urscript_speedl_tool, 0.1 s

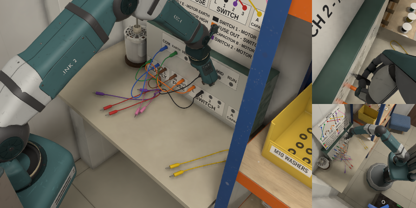R 167 741 913, -13 71 69, 55 63 -55, 0, tips 19 36 106, 19 56 108, 7 46 63. Base. Camera 1717, 1 70 72, 100 -1 0

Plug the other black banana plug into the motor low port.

speedl(in_tool([0.000, 0.000, 0.000, 0.00, 0.00, 0.00]), a=5)
rq_move(254)
set_thumb([0.000, 0.000, 0.000])
set_index([0.000, 0.000, 0.000])
set_middle([0.000, 0.000, 0.000])
set_base([0.000, 0.000, 0.00])
